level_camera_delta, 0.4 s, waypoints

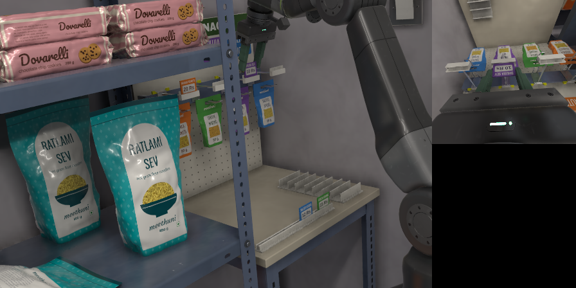R 74 178 1402, -25 94 25, -72 0 -70, 49. Base. Camera 547, -3 27 96, 99 10 0

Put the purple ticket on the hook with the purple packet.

R501506498500500500498 B500500500
